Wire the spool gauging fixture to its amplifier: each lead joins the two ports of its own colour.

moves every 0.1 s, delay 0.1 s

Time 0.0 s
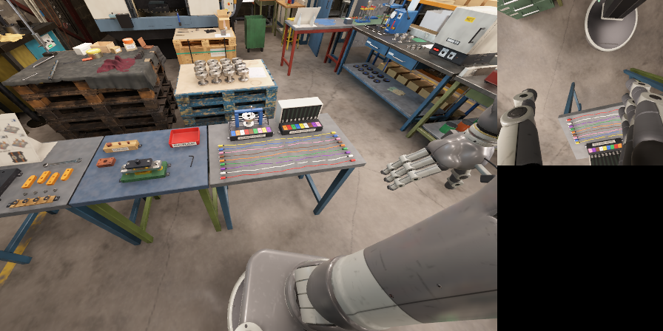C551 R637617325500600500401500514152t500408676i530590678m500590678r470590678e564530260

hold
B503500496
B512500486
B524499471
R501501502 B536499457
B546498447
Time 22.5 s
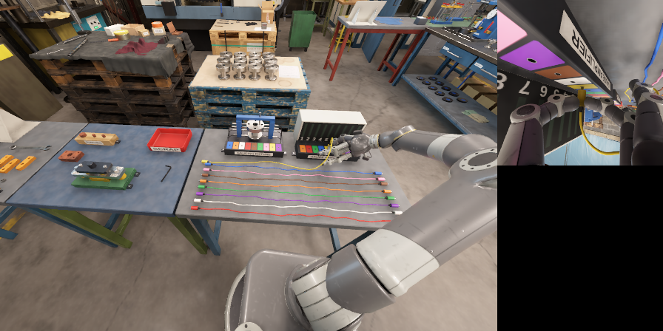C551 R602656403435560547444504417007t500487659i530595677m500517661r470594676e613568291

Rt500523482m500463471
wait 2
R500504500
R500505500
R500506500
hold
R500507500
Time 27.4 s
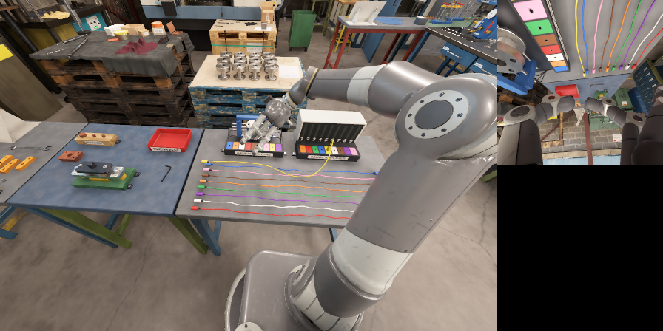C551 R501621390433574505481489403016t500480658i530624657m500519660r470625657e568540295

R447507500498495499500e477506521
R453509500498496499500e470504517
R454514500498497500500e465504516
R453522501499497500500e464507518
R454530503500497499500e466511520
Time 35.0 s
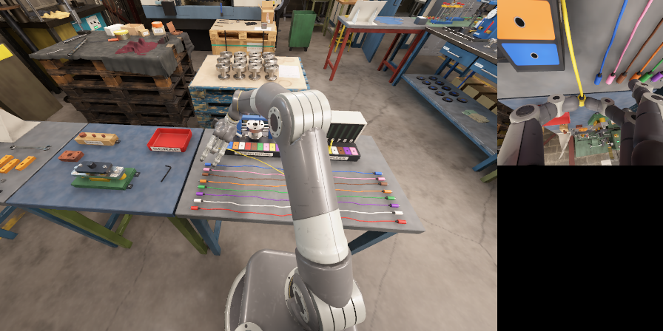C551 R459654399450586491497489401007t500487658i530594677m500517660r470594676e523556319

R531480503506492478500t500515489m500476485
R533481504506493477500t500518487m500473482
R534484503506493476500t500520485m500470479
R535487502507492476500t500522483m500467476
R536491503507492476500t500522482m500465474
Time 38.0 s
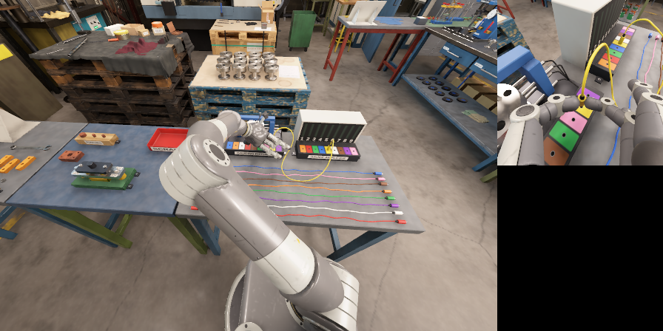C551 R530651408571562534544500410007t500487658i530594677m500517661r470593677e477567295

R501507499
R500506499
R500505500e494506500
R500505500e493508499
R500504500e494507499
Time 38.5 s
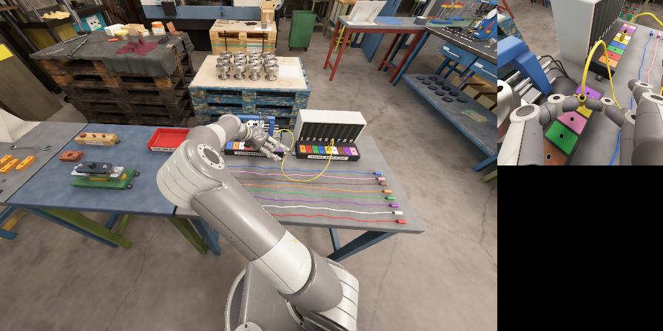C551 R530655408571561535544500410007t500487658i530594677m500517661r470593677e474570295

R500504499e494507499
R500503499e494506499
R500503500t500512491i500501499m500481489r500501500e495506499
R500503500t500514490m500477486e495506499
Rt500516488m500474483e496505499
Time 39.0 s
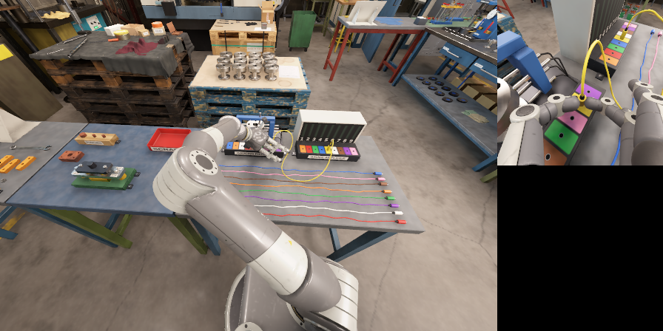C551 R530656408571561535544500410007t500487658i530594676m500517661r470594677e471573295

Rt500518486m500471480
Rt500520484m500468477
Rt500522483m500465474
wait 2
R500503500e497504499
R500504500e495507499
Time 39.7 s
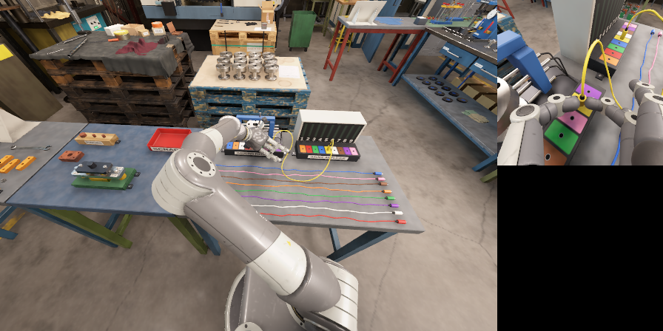C551 R530656408571561535544500410007t500487658i530595676m500517661r470595677e470574294

R500505499e494508499
R500506500e494508499
R500506500e495508500
R500506500e495508500
R500506500e495508500
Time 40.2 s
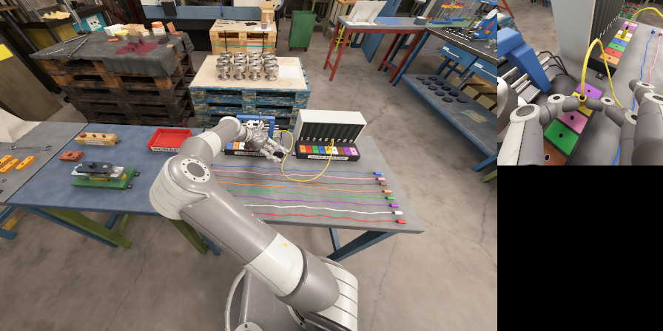C551 R530657408571561535544500410007t500487658i530595676m500517661r470595677e467578294

R500506500e496507500
Re498504500
hold
hold
R500504500t500513491m500478487e498504500
R500503500t500501499m500497499e496506499
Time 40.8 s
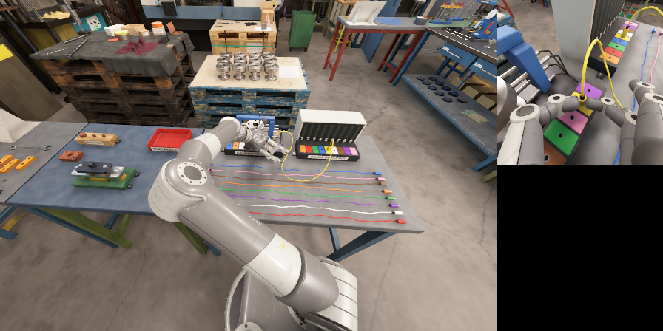C551 R530657408571561535544500410007t500487658i530595676m500517661r470595677e466580293

Rt500499500m500501500e496506499
R500502500t500497500m500503500e496506499
R500500500t500496500m500504500e496506498
R498497499t500496500m500504500e496505497
R494492497t500495500i500509496m500501500r500509496e494504493
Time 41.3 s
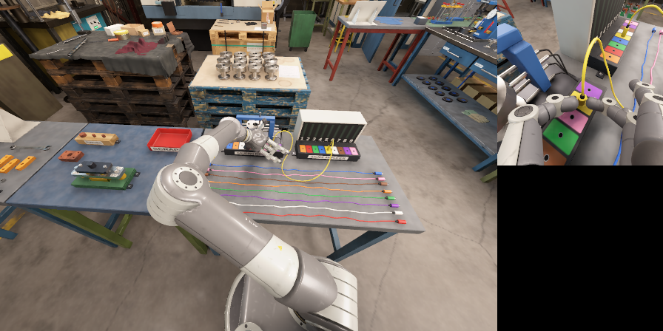C551 R530657408571561534544500410014t500484658i530595676m500521661r470595677e464583292

R490486495i500519490m500498499r500517491e496499492
R489481494i500520488r500521487e499493490
R489475494499500501500i500516489r500517488e502488490
R489469493498502504500i500512491r500511491e508479492
R488464491498503509500i500509493r500509493
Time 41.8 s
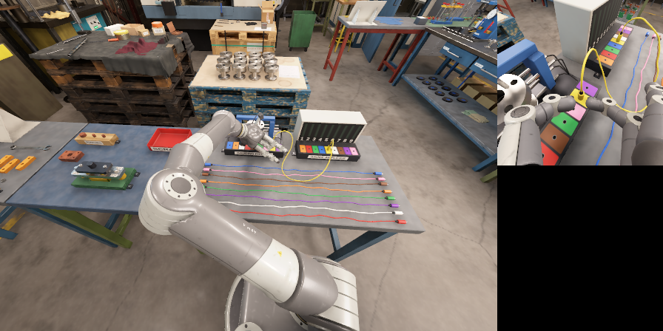C551 R524646405570563533543500410016t500480657i530619662m500519660r470618662e465578286

R485455489497505513500r500506495
R481448486495507516500
R477450486494508520500i500501499
R474459487493508522500i500501499r500501499
R473472490493508523500
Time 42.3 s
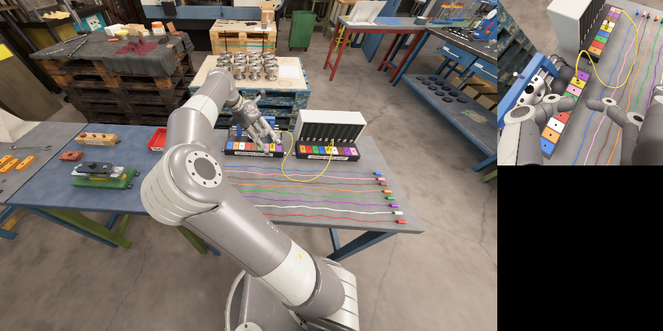C551 R511622397549585520531504405016t500480657i530624657m500519660r470624657e479558285

R472485492493509524500
R471495494493509524500
R472501495493509524500
R471504495493508524500
R472505495493508524500
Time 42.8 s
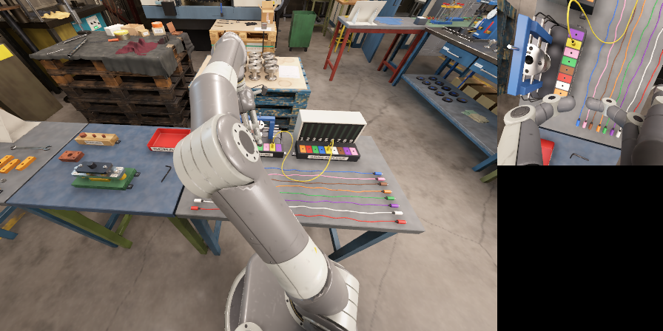C551 R495619393509600503514502401016t500480657i530625657m500519660r470625657e491552292

R472504495493508525500
R472505495493509525500
R471507495493509524500
R469510494493508524500
R466519494494508524500
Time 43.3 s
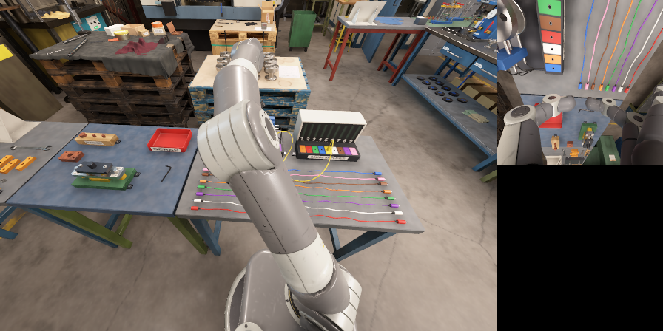C551 R478622390465594493499492400016t500480657i530625657m500519660r470625657e498550296

R463530495494508523500
R463542496495507518500
R465550497497505512500
R470552498499503507500
R475550499
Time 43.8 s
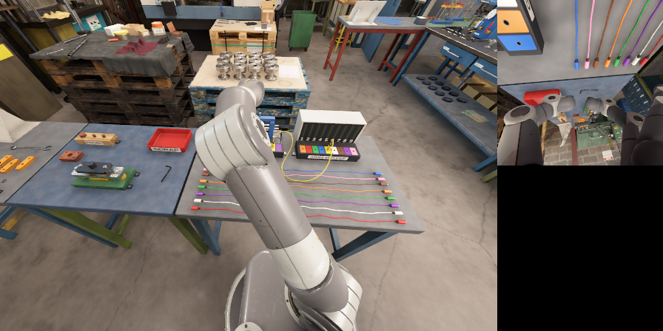C551 R458643388440579491492483402016t500480657i530625657m500519660r470625657e492556301

R481542499500501501500
R486533499
R491522500
R495513500
R498506500
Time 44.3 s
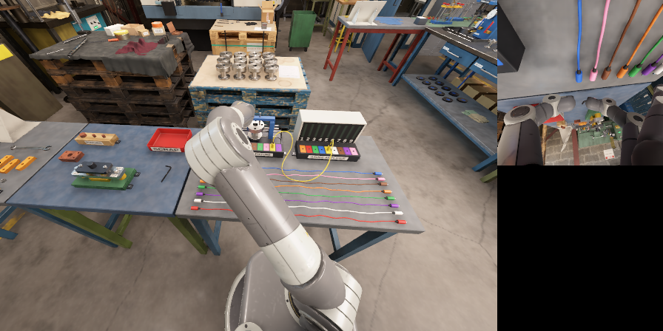C551 R451659388439579491492483402016t500480657i530625657m500519660r470625657e487563304

hold
hold
hold
R501504499500499501500
R501508498500499502500
R500511498500499502500
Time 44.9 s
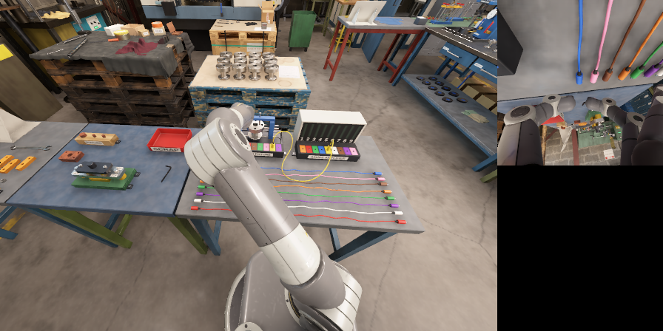C551 R451660387439578491493483402016t500480657i530625657m500519660r470625657e487564304

R499512497500499502500
R499514498500499502500e497508505
R501515499500499502500e497509506
R501514500500500502500
R500512500
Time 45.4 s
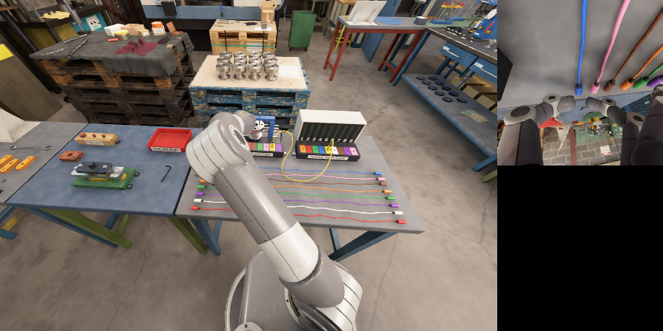C551 R451667386436576490495483402016t500480657i530625657m500519660r470625657e486567307

R500509501
R500507502
R500504503
R500502503
Rt500499501
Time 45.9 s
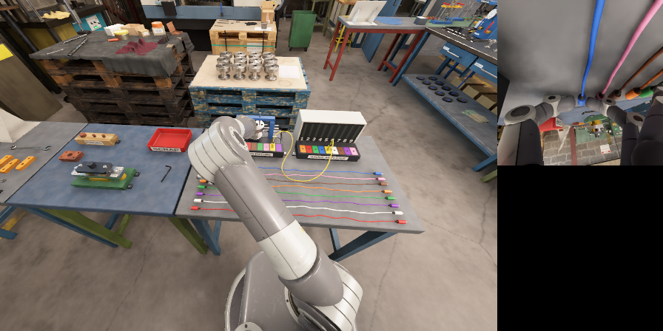C551 R450671387435575490495483402016t500480657i530625657m500519660r470625657e485570310

Rt500498501
hold
Rm500499500
Rt500500501m500497500
Rt500503501m500495500
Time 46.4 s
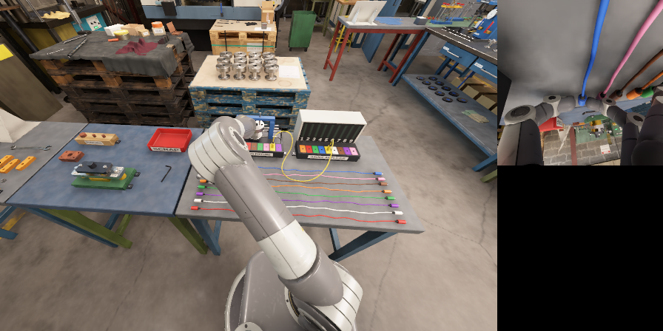C551 R450672388435575490495483402015t500481657i530625657m500519660r470625657e485570310

Rt500504501m500500501
Rm500501500
Rt500503500m500502500
Rt500503500
Rt500503500
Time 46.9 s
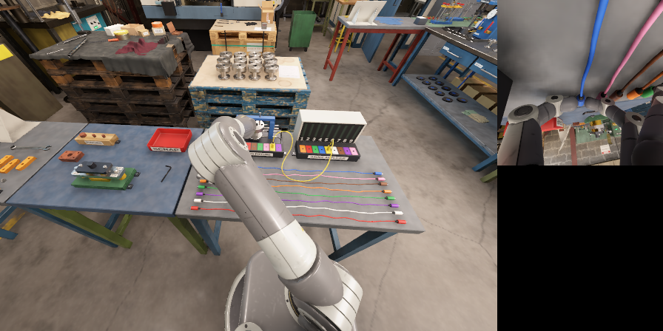C551 R451672388435575490495483402010t500484658i530625657m500518660r470625657e485570310

Rt500500499m500496498
Rt500508494i500495504m500482490r500495504
Rt500516489i500493506m500470480r500493506
Rt500516490i500493506m500473483r500493506
R501499500t500513492i500492506m500477487r500492506
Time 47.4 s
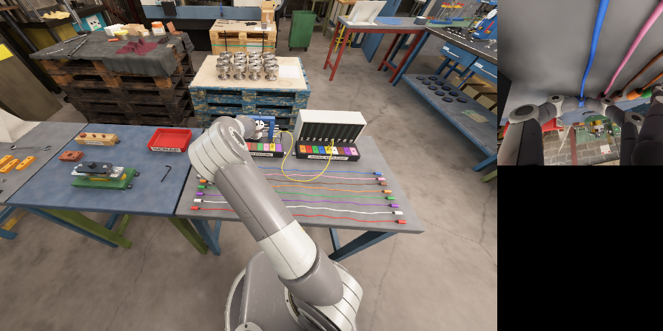C551 R451672388435575490495483402008t500486657i530620661m500516660r470620661e485570310

R501498500t500512492i500492506m500480488r500492506
R501494500t500511494i500492506m500482490r500492506
R502489500i500492505r500492505
R504484500i500492505r500492505
R506481500i500492505r500492505
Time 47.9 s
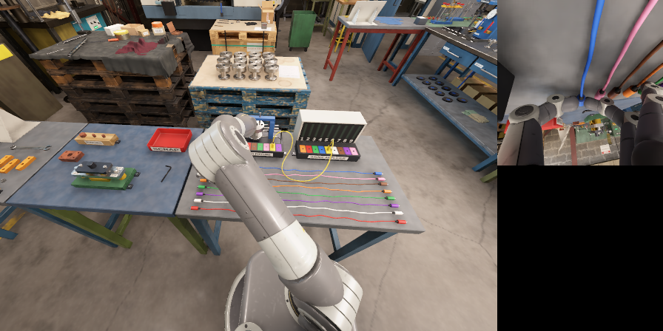C551 R451668388435575490495483402007t500486658i530608670m500516660r470608670e487567308

R507481499i500492504r500492504
R508482499
R507486500
R505492500i500496502m500481489r500496502
R502496500
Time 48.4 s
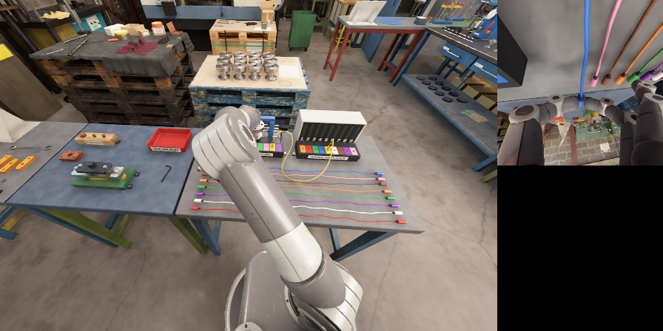C551 R455660387435575490495483402007t500486658i530598675m500516660r470598675e489563307

hold
hold
hold
R501498501501499498500
R503495502502498495500
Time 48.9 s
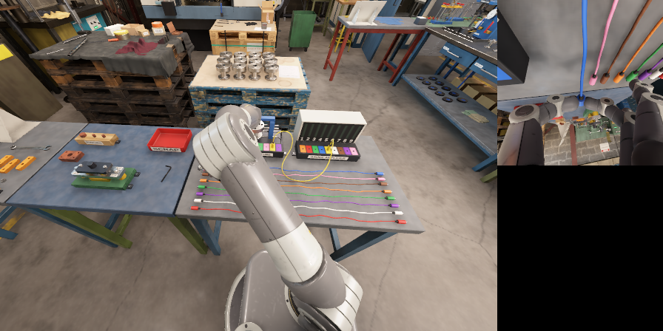C551 R455659387435576490495483402007t500486658i530595676m500516660r470595676e490562306

R504490503503497491500
R506487504503496487500
R508484506505494483500t500512492i500499500m500480488r500499500
R509482507506493480500t500511493m500482489
R509481508507493478500t500513492m500478487
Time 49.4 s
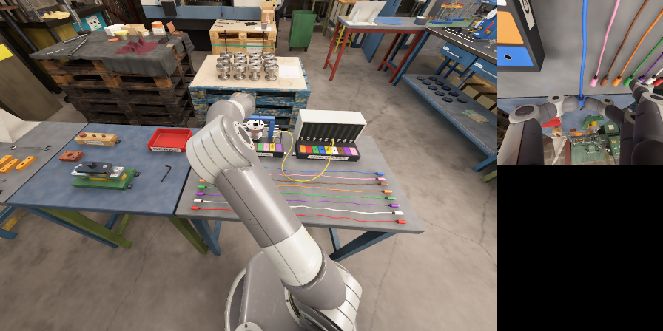C551 R459652390456589492500491400007t500486658i530594677m500516660r470594676e486561301

R508482509507493477500t500515490m500475484
R508485509507493477500t500518488m500471481e481513491
R507489509507492477500t500520486m500469477
R506493509507492477500t500522484m500466474
R506495510507493477500t500523483m500464472
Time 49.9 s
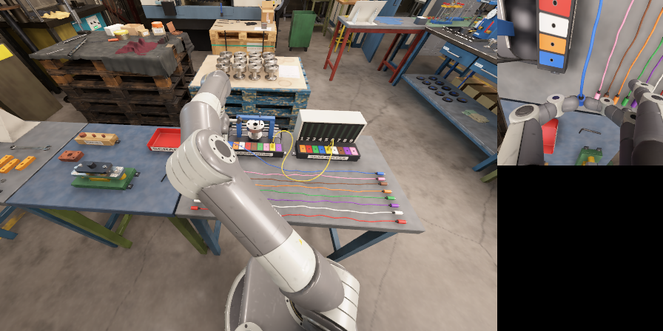C551 R465644395497600501513501401007t500486658i530594676m500516661r470594676e477567296

R505497511507493477500
R504498510507492477500
R505499510507492477500
R505499510507493477500
R505499511507493478500
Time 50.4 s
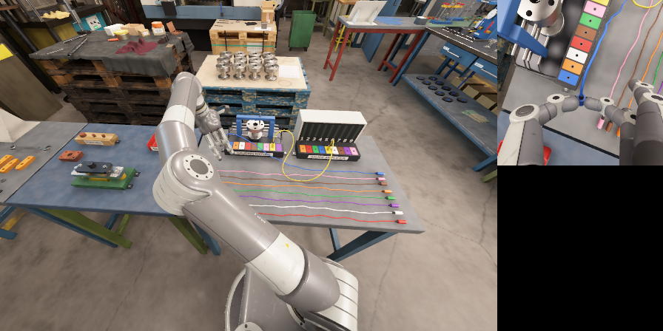C551 R469642401538591516529505404007t500486658i530594676m500516661r470594676e467580294

R505500511507493478500
R507504511507493478500
R507509512507493480500
R507516513505495486500
R507520512503497491500
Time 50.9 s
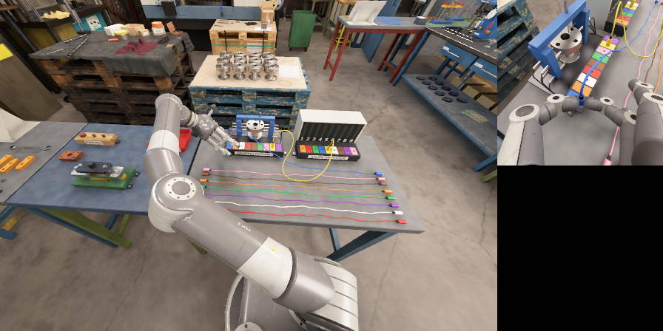C551 R472643407564570532542503409007t500486658i530594676m500516661r470594676e460593292

R506518509t500521484m500466474
R503511505t500518487i500496502m500470478r500496502
R501504501t500515490i500492503m500474483r500492503
R501501500t500512492m500479487
Rt500511493i500499500m500481489r500499500
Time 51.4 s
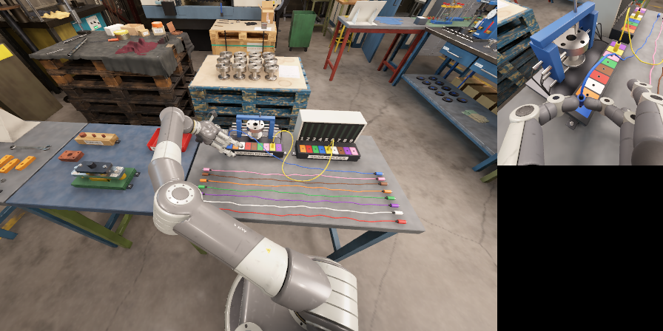C551 R475651412569563535544502410007t500486658i530589679m500516661r470589678e458600293

Ri500504499r500504499
R500500500
R500503500500500499500i500504498r500504498
R500505500
R500507500
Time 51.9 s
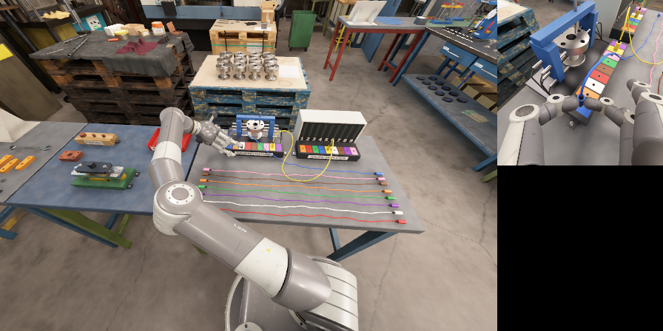C551 R475652412569563535544502410007t500486658i530592677m500516661r470592677e458601294

R500507500
R500506500
R500505500
R500504500
R500503500
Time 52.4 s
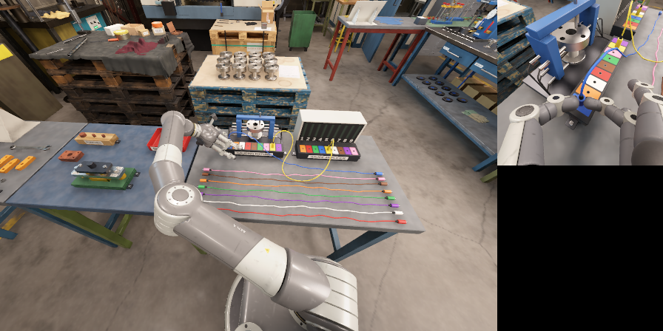C551 R474655412569563535544502410007t500486658i530593677m500516661r470593676e457602294

R500503500
R500504500t500512492i500501500m500480487r500501500
Rt500514490m500476484
R499503500t500516489i500501500m500473482r500501500
Rt500518487m500470478
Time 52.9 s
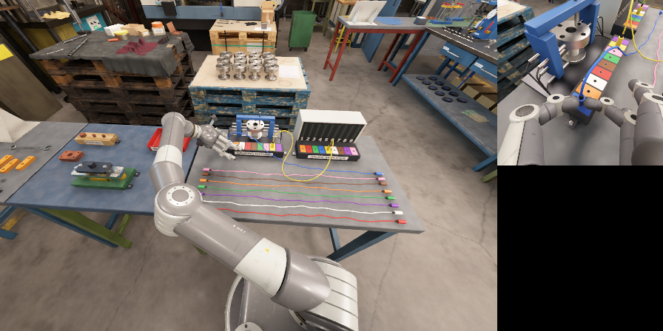C551 R474656412569563536544502410007t500486658i530594676m500516661r470594676e457603294

R500503500t500520485m500467475
Rt500522483m500464472
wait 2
R500504500
hold
R500505500500501500500
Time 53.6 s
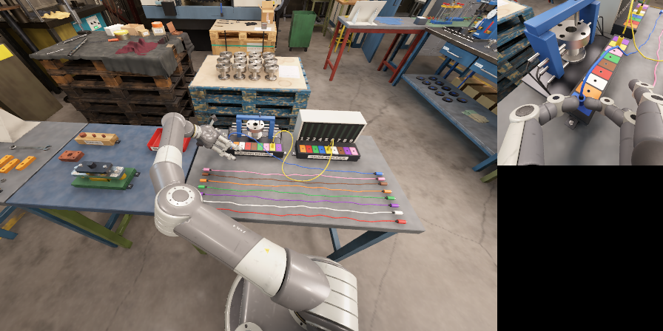C551 R474656412569563536544502410007t500486658i530595676m500516661r470595676e457603294

R500506500
R500507500500500500500
R500508500
R500509500
R500509500
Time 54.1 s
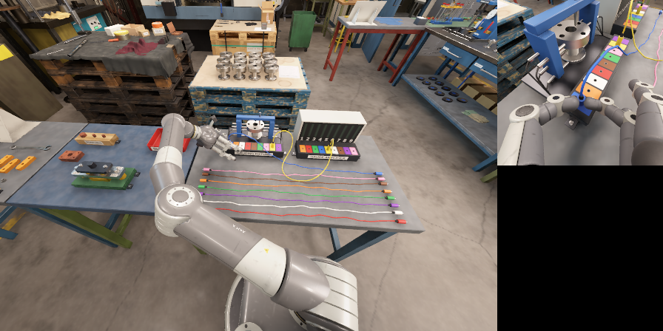C551 R474656412570562536544502410007t500486658i530595676m500516661r470595676e457604294

hold
R500505500
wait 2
R500504500t500512492m500479488
Rt500501500m500499500
R500503500t500498500m500501500
R500502500t500497500m500503500
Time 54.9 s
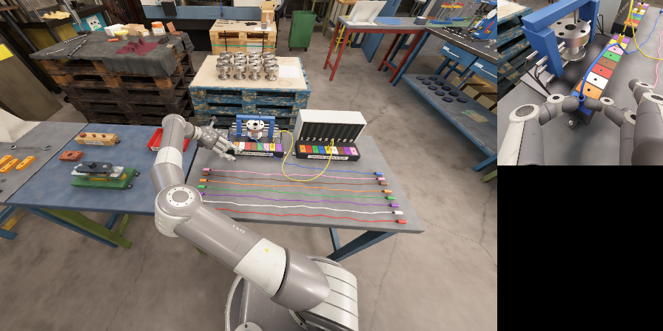C551 R474658412570562536544502410007t500486658i530595676m500516661r470595676e457604294

R500499500t500495500m500504500
R499496499m500504500
R495492497t500496500i500512494m500501500r500512494
R490487495i500519489r500517491
R488480494i500519488m500498500r500520488
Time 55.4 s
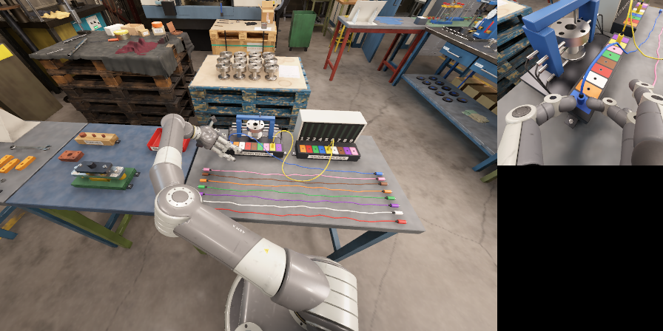C551 R473656411570562535544502410016t500481658i530601674m500520661r470601674e457603293

R491475494t500499500i500516489r500516489
R499470493499502501500i500511492m500499499r500513490
R508464491499503501500i500509493
R517455489498504501500r500505496
R523450486497506501500
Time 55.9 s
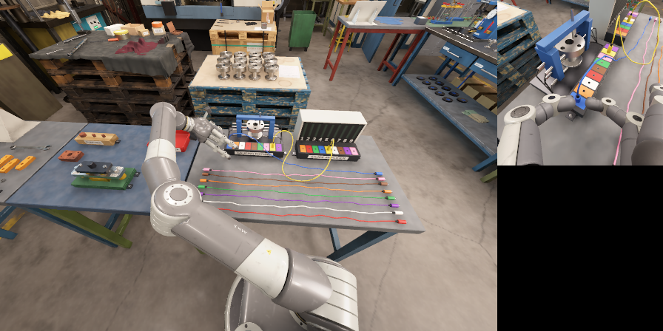C551 R472639406570564533542501409015t500480658i530622659m500518660r470622659e459593291

R532453485497507502500r500501499
R541460486497507502500i500501499
R550471486497506501500
R555482487498506501500r500503497
R558493488498506501500
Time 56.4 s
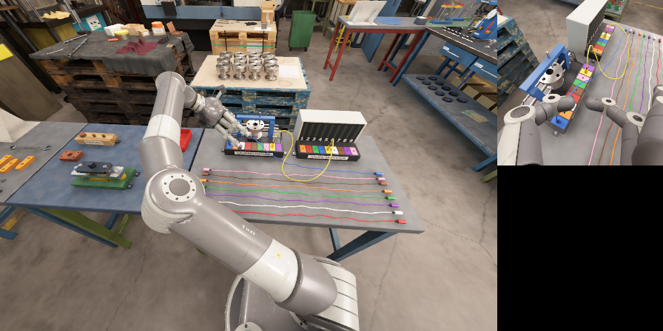C551 R490619399570567523532498405016t500480658i530624657m500518660r470622660e464580288

R560499489498506501500
R560502490498505501500
R560502490498505501500
R560502490498505501500
R560502490498505501500
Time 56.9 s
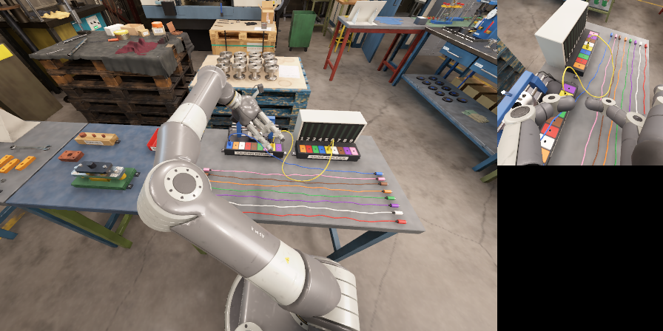C551 R526618392570570512522495403016t500480658i530625657m500518660r470622659e470569286

R560502490498505501500
R559502490498505501500
R559502490498505501500e517489515
R560502490498505501500e520489517
R560502490498505501500e521491519
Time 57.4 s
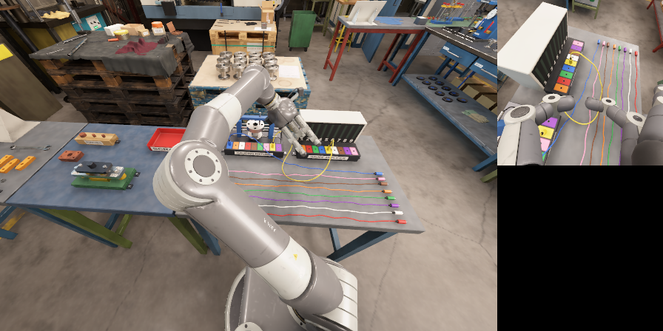C551 R559619386569572502513491401016t500480658i530625657m500518660r470622659e479563293

R559502490498505501500e522492520
R559502490498505501500e523493522
R560502490498505501500e525494523
R560502490498505501500e528496523
R559503490498504501500e529498523
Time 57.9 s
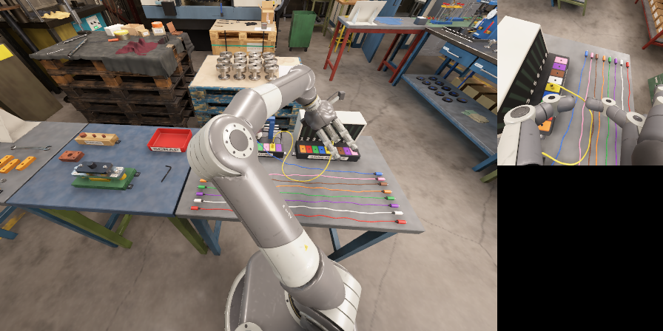C551 R593621381567574492503487401016t500480658i530625657m500518660r470622659e493559306

R559506490499504501500e531499524
R558511491499504501500e532501525
R556519492499504501500
R552527493499503500500
R546536495499502500500
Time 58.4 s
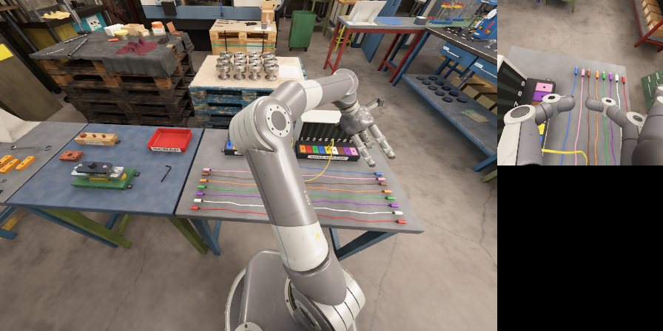C551 R625628375564575484495484401016t500480658i530625657m500518660r470622659e511562320

R540542496
R533546497
R525546498501500500500
R518539500
R513531501
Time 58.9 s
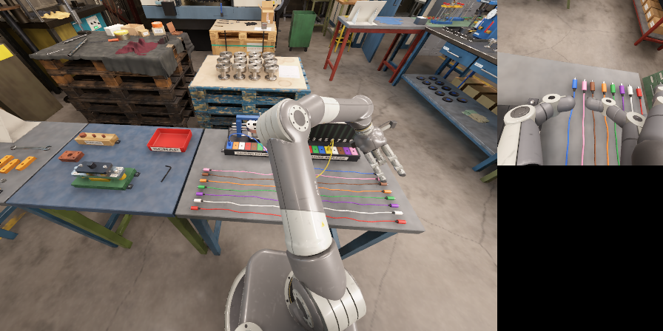C551 R644651373563576482493482402016t500480658i530625657m500518660r470622659e523572332

R508520500
R505511500
R502505500
hold
R499500500
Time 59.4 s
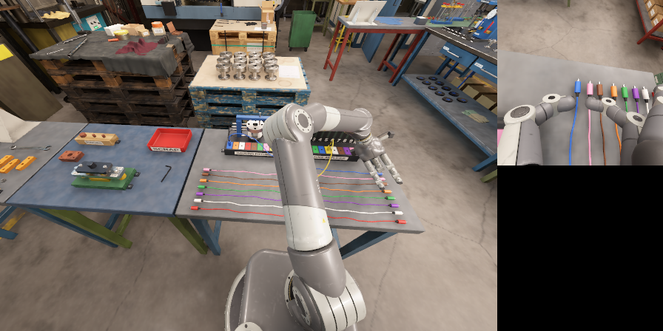C551 R647659373563575483493483402016t500480658i530625657m500518660r470622659e525575335

hold
R500501500
R503503500
R507506499
R510509498
